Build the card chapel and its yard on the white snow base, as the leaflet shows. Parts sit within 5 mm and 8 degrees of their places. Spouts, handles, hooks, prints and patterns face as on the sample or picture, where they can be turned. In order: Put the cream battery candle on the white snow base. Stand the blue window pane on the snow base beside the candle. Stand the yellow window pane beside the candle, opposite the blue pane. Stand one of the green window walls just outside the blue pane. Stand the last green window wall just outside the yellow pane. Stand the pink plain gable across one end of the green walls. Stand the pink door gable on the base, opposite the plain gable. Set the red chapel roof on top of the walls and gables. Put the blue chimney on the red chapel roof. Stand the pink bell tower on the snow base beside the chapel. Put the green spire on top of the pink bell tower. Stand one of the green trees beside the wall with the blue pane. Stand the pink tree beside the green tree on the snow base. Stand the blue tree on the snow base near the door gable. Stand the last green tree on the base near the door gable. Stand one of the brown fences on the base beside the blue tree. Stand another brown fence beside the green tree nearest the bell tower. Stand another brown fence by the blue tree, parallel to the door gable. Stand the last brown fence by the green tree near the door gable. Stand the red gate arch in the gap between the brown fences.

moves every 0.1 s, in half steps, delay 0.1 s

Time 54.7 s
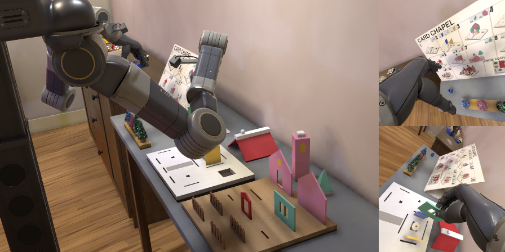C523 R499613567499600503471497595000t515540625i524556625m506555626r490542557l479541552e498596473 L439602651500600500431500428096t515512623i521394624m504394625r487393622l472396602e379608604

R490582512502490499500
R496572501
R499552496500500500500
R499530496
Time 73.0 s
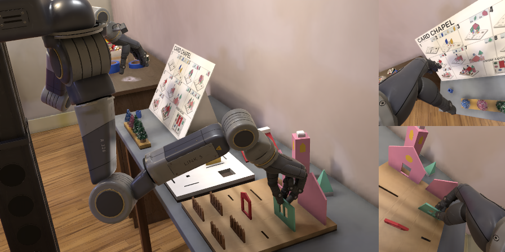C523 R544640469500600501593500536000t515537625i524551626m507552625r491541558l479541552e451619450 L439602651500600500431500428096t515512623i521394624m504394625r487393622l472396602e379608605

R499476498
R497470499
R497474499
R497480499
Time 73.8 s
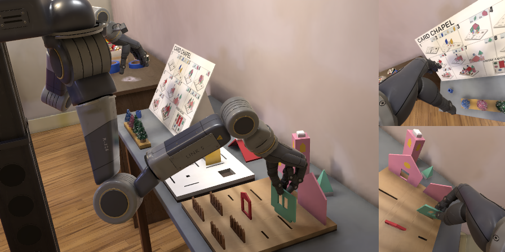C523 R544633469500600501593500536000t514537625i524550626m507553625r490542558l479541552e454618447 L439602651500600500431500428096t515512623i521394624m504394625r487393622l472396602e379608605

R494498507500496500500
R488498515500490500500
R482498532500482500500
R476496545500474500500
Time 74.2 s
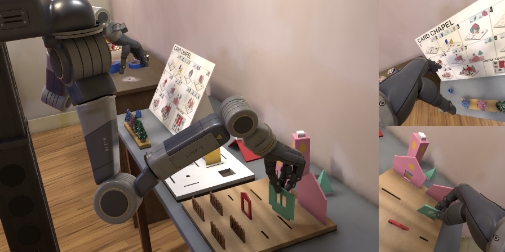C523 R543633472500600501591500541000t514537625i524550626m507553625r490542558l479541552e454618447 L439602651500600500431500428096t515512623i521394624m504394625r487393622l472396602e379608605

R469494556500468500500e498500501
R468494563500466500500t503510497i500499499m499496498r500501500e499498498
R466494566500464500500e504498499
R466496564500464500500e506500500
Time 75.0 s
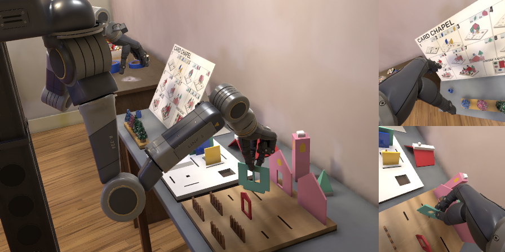C523 R530631500500600500559500581000t515537625i524550626m506553625r490542558l479541552e456618448 L439602651500600500431500428096t515512623i521394624m504394625r487393622l472396602e379608604

R468494563499464498500
R466494564502466499500
R466494564502466499500
R468494563502464499500
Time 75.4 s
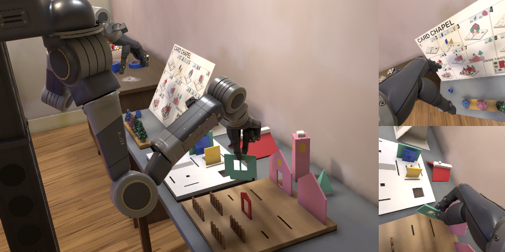C523 R522630514501600500536499593000t515537625i524550626m506553625r490542558l479541552e461616448 L439602651500600500431500428096t515512623i521394624m504394625r487393622l472396602e379608604

R468494563502464499500e549482499
R466494564500464500500e550480503
R466494564500464500500e549480512
R466496564502464499500e549480518
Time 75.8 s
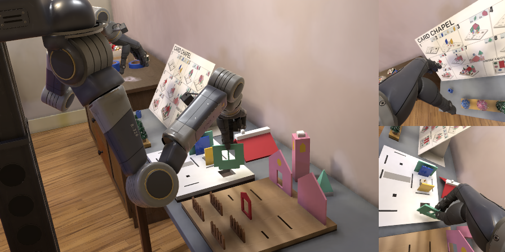C523 R515629528501600500508500600000t515537625i524550626m506553625r490542558l479541552e471613448 L439602651500600500431500428096t515512623i521394624m504394625r487393622l472396602e379608604

R468494563502466499500
R469496560502466499500
R474508550502472499500
R480522537502480499500
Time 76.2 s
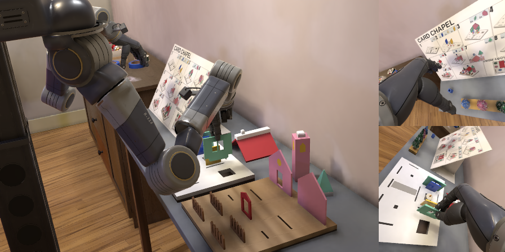C523 R509629542502600501482499598000t515537625i524550626m506553625r490542558l479541552e482608453 L439602651500600500431500428096t515512623i521394624m504394625r487393622l472396602e379608604

R487526517502490499500
R494524502
hold
R499504498
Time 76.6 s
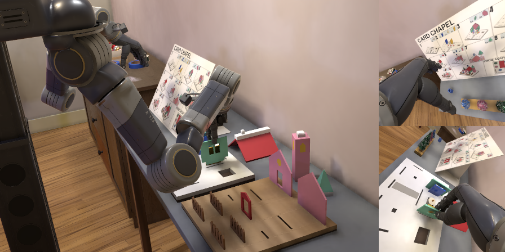C523 R507634546502600502475499597000t515537625i524550626m506553625r490542558l479541552e483608456 L439602651500600500431500428096t515512623i521394624m504394625r487393622l472396602e379608604

hold
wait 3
R499498496
R499496496
hold
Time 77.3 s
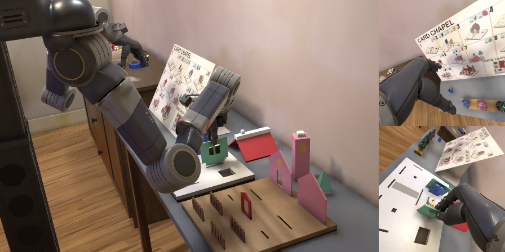C523 R507634546502600502476499597000t515537625i524550626m506553625r490542558l479541552e483609456 L439602651500600500431500428096t515512623i521394624m504394625r487393622l472396602e379608604

hold
R499500498500498500500
hold
R497502499
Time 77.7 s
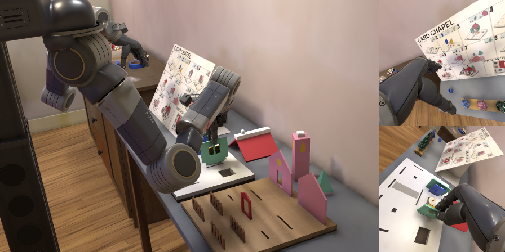C523 R507634546502600502475499597000t515537625i524550626m506553625r490542558l479541552e483608456 L439602651500600500431500428096t515512623i521394624m504394625r487393622l472396602e379608604

R496506501500498500500
R497508503
R498506501
R499504498
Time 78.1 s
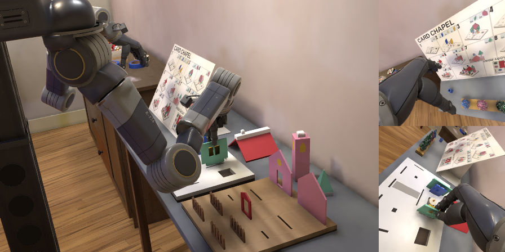C523 R506635547501600502474499597000t515537625i524550626m506553625r490542558l479541552e483609457 L439602651500600500431500428096t515512623i521394624m504394625r487393622l472396602e379608604

R499502498
R499502498
hold
R499502498
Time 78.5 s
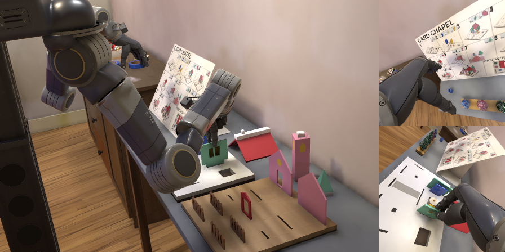C523 R506636547501600502474499597000t515537625i524550626m506553625r490542558l479541552e483609457 L439602651500600500431500428096t515512623i521394624m504394625r487393622l472396602e379608604

R499504498
R499506498
R499506498
R497506499
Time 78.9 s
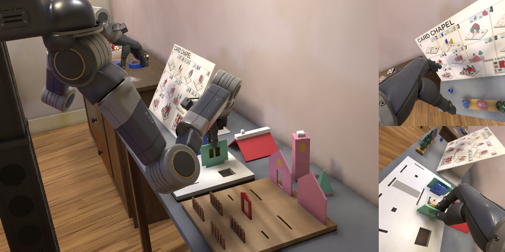C523 R507637547502600502474499597000t515537625i524550626m506553625r490542558l479541552e482609457 L439602651500600500431500428096t515512623i521394624m504394625r487393622l472396602e379608604

hold
hold
hold
R499504496t503512496m500495498r500500499
R499508496501500502500
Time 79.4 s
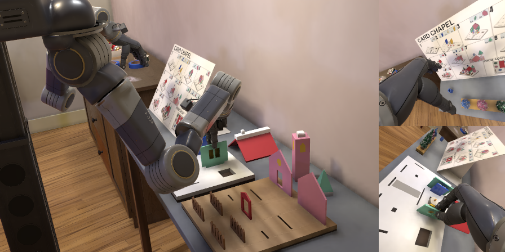C523 R506638547502600502474499597000t515537625i524550626m506553625r490542558l479541552e482609457 L439602651500600500431500428096t515512623i521394624m504394625r487393622l472396602e379608604

R499512498l500501499
R501512497503498501500r500501499
hold
hold
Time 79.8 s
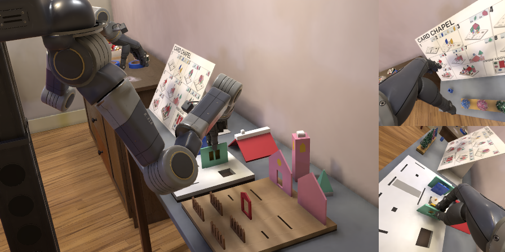C523 R506639547501600503473497596000t515537625i524550626m507552625r490542557l478542551e481610457 L439602651500600500431500428096t515512623i521394624m504394625r487393622l472396602e379608604

R499500498t503516495i499497499m499494497
R499496498i499498500l500500501
R499496496t501505499i500499500m500498499l500500501
R499496496t500499500i500501500m500501500l500500499
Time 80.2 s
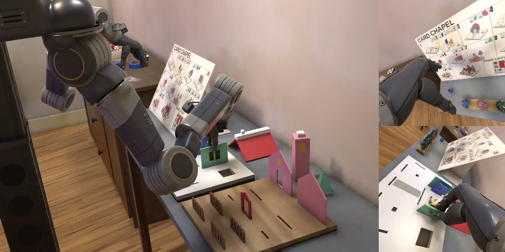C523 R507639547500600503473497596000t515538625i524551626m506553625r490543556l478542551e481610457 L439602651500600500431500428096t515512623i521394624m504394625r487393622l472396602e379608604

R499494496t500497500i500501500m500501500l500500499
R501492496t500496499i500503500m500503499
R501492496t500496500m500504500
Rt500495499i501512500m500506500r500498503l500500501
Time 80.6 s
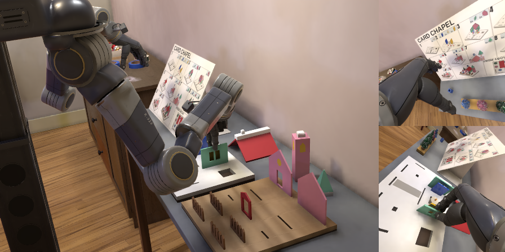C523 R507638547500600503473497596004t515534625i524551626m506555625r490543556l478542551e481610456 L439602651500600500431500428096t515512623i521394624m504394625r487393622l472396602e379608604

Rt500498500i500512500r500499503l501498505
Rt500501500i500509500r500498506l501497505
R499498498i500503499l501499504
R499488498l500500502
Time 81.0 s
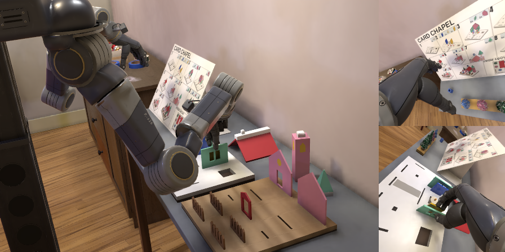C523 R507638546500600503473497596015t515531624i524561626m506560625r490542560l478540555e481610456 L439602651500600500431500428096t515512623i521394624m504394625r487393622l472396602e379608604

R498474494500502500500i500499499r500500502l500500502
R501464478500510500500r500500502
R506460459500520500500t500498500i500502500m500502500r500500502l500500502e488500474
R513470442500528500500r500500502l501500502
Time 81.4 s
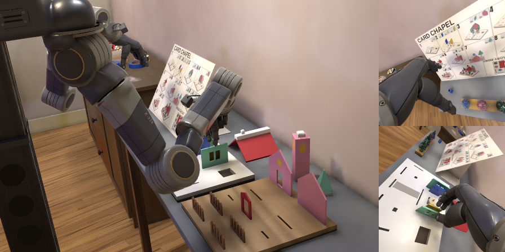C523 R507633545501600503476497597014t515532625i524561625m506560625r490541564l478540557e482609455 L439602651500600500431500428096t515512623i521394624m504394625r487393622l472396602e379608604

R515484431498534501500m500502500
R521490429498536501500
R526492431498536501500
R530492431498536501500
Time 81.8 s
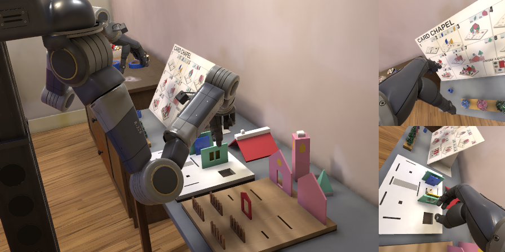C523 R511628531501600502500498600018t515530625i524563625m506563625r490541566l479540559e472612449 L439602651500600500431500428096t515512623i521394624m504394625r487393622l472396602e379608604

R533490433498536501500
R538490435500536500500
R542492435500536500500e483502487
R543492437498536501500
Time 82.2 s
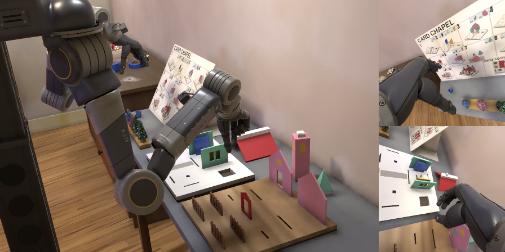C523 R518626516501600502528498596018t515530625i524563625m506563625r490541566l479540559e463615447 L439602651500600500431500428096t515512623i521394624m504394625r487393622l472396602e379608604

R546490439498536501500
R548490440500536500500
R548492440500536500500
R551490441498536501500
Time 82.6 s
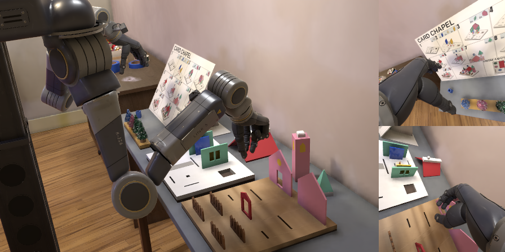C523 R529625503501600501553498585018t515530625i524563625m506563625r490541566l479540559e462615445 L439602651500600500431500428096t515512623i521394624m504394625r487393622l472396602e379608604

R555490441498536501500
R558490443500536500500
R561490446500536500500
R566490448500536500500e534478481
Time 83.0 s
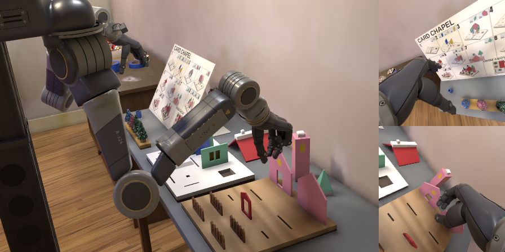C523 R541623490500600501574499567018t515530625i524563625m506563625r490541566l479540559e465613442 L439602651500600500431500428096t515512623i521394624m504394625r487393622l472396602e379608604

R571492449500536500500e537476480
R570494453500534500500e536478489
R561498463500530500500e532480495
R538510475499520498500
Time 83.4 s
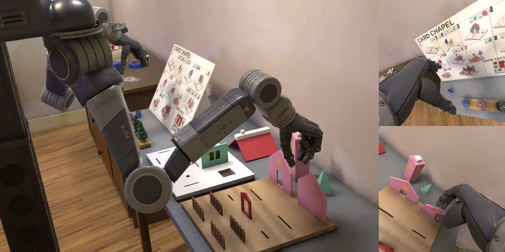C523 R556621479499600501590500544018t515530625i524563625m506563625r490541566l479540559e472608439 L439602651500600500431500428096t515512623i521394624m504394625r487393622l472396602e379608604

R515520488499508498500
R503514497
hold
hold
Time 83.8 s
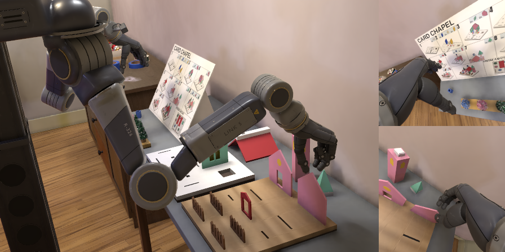C523 R562624476500600501593500536018t515530625i524563625m506563625r490541566l479540559e474608439 L439602651500600500431500428096t515512623i521394624m504394625r487393622l472396602e379608604

hold
hold
hold
R498498501
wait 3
R497510499
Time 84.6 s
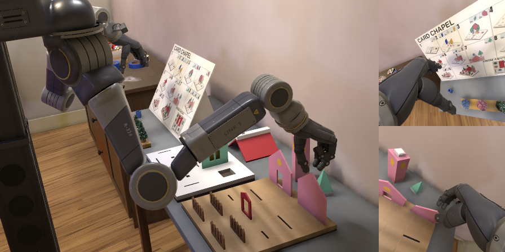C523 R562624476500600501593500536018t515530625i524563625m506563625r490541566l479540559e474608439 L439602651500600500431500428096t515512623i521394624m504394625r487393622l472396602e379608604

R497522499
R497534499
R498540501t500502500i500498500m500498500
R500536500t501506499
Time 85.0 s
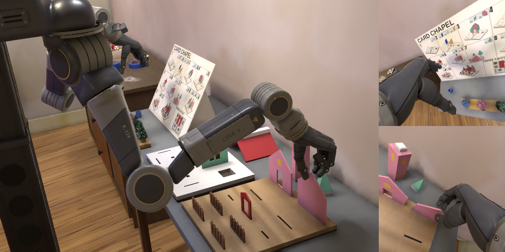C523 R562630476500600501593500536018t515530625i524563625m506563625r490541566l479540559e472609440 L439602651500600500431500428096t515512623i521394624m504394625r487393622l472396602e379608604

R499526498t500502500i500498500
R497514499
R497504499
hold
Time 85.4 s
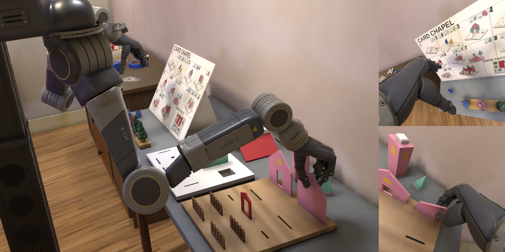C523 R562635476500600501593500536013t515533625i524561625m506561625r490541566l479540559e470611442 L439602651500600500431500428096t515512623i521394624m504394625r487393622l472396602e379608604

Rt500504500i500496500m500496500
Rt500505500m500495500
Rt500506500i500495500m500495500
Rt500505500i500495500m500495500
Rt500505500i500495500m500495500
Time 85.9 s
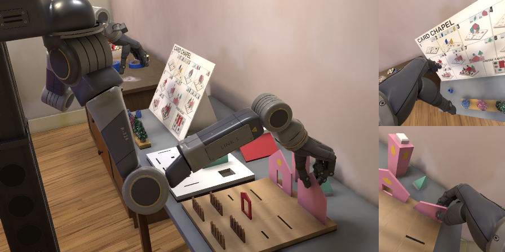C523 R562635476500600501593500536005t515537625i524557625m506556625r490541566l479540559e469611442 L439602651500600500431500428096t515512623i521394624m504394625r487393622l472396602e379608604

Rt500501500i500495500m500499500
Rt501506498i499499499m500499499
Rt501511496i499498498m499497498r500500497l500500498
hold
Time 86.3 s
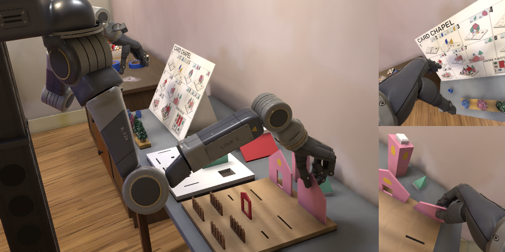C523 R562635476500600501593500536002t515538625i524554626m507555626r490541566l479540559e469611442 L439602651500600500431500428096t515512623i521394624m504394625r487393622l472396602e379608604

Ri499495499m500495498r500500497l501500497
Ri499495499m500495498r500500497
Rl501500498
Rr500500497l500500498
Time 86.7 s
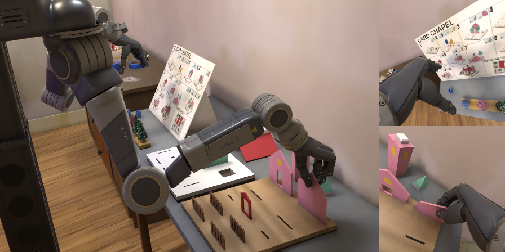C523 R562635476500600501593500536000t515540625i524555626m507555626r490541562l479540556e469611442 L439602651500600500431500428096t515512623i521394624m504394625r487393622l472396602e379608604

hold
R499492498r500501497l500500498
R499484498
R497476499
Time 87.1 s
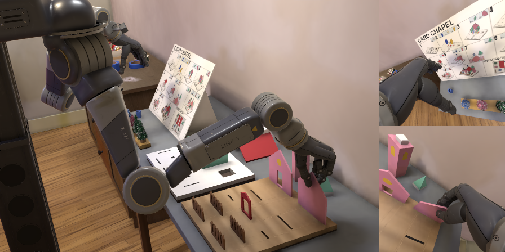C523 R562634476500600501593500536000t515540625i524555626m506555626r490541559l479540554e470611442 L439602651500600500431500428096t515512623i521394624m504394625r487393622l472396602e379608604

R498470501r499501499l500501499
R500472500
R499480498
R497490499
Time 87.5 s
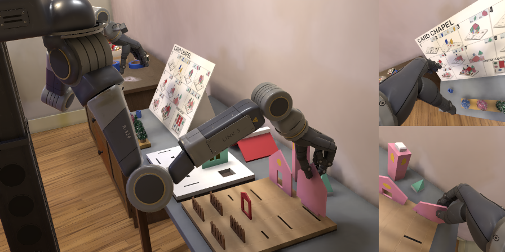C523 R562628476500600501593500536000t515540625i524555626m506555626r490542558l478541553e472610441 L439602651500600500431500428096t515512623i521394624m504394625r487393622l472396602e379608604

hold
hold
hold
R496488501
R489478506
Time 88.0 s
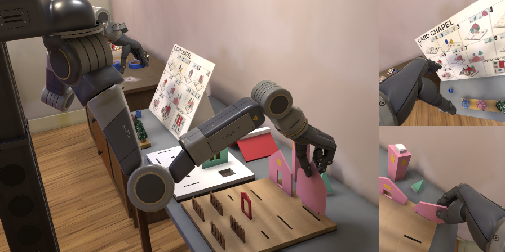C523 R562628476500600501593500536000t515540625i524555626m506555626r490542557l478541552e472609441 L439602651500600500431500428096t515512623i521394624m504394625r487393622l472396602e379608604

R470474522
R447474541e486510507
R432476559e480516514
R427480567502500499500e480518520
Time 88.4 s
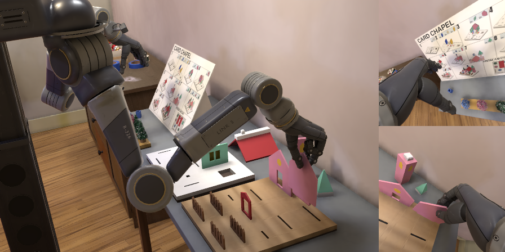C523 R556623481500600501593499536000t515540625i524555626m506555626r490542557l478541552e471610441 L440602651500600500431500428096t515512623i521394624m504394625r487393622l472396602e379608604

R429482573
R432480576500500500500
R438478580500500500500
R441478583502500499500
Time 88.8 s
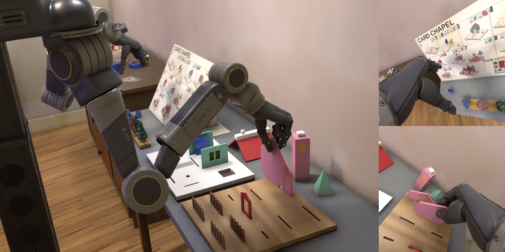C523 R540618497501600501593498536000t515540625i524555626m506555626r490542557l478541552e468614447 L439602651500600500431500428096t515512623i521394624m504394625r487393622l472396602e379608604

R446480584
R448480585e542486527
R451478588501500497500e552480532
R451478588
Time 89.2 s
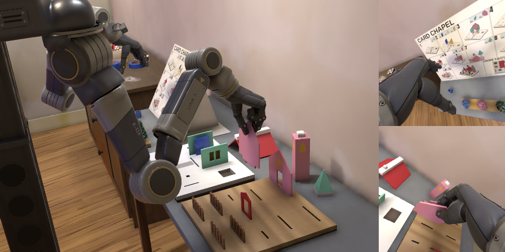C523 R529614516502600502593498536000t515540625i524555626m506555626r490542557l478541552e474613453 L439602651500600500431500428096t515512623i521394624m504394625r487393622l472396602e379608604

R454478589
R459478592
R466478593502498499500
R473480595e545464575
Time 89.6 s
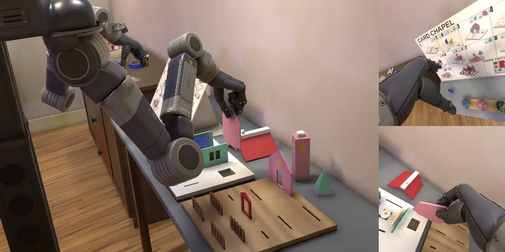C523 R519609537503600502593496536000t515540625i524555626m506555626r490542557l478541552e486607465 L439602651500600500431500428096t515512623i521394624m504394625r487393622l472396602e379608604

R479492595501500497500e533464573
R486510590e516474567
R491546567e493500534
R495576540e476522504
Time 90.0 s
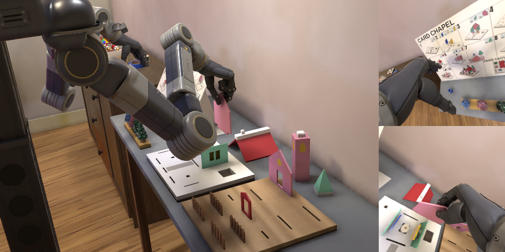C523 R515608558504600502593495536000t515540625i524555626m506555626r490542557l478541552e493600481 L439602651500600500431500428096t515512623i521394624m504394625r487393622l472396602e379608604

R497582516e470530483
R498572501e473528478
R499552496
R499532496502500499500t501508498i499495498
